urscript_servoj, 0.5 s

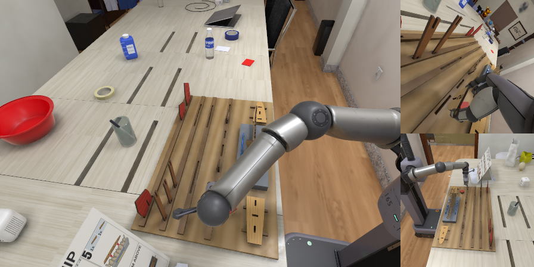R joints 106 -6 55 58 -79 -98 141, 549 9 100, 0 0 -100, 7 -100 0, 34, tips 13 8 104, 13 71 105, 5 38 53, -8 36 48. Torso joints 691. Base. Camera 495 294 711, 17 -66 -73, -98 -20 -5
servoj([1.8462, -0.1107, 0.9572, 1.0094, -1.3763, -1.7131, 2.4653])
rq_move(147)
set_thumb([0.013, 0.008, 0.104])
set_index([0.013, 0.071, 0.105])
set_middle([0.005, 0.038, 0.053])
set_ring([-0.008, 0.036, 0.048])
set_torso([0.691])
set_base([0.000, 0.000, 0.0000])

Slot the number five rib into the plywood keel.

servoj([2.1082, 0.2881, 0.9747, 1.6475, -1.5695, -1.5510, 2.2724])
rq_move(194)
set_thumb([0.013, 0.019, 0.104])
set_index([0.014, 0.060, 0.105])
set_ring([-0.008, 0.035, 0.048])
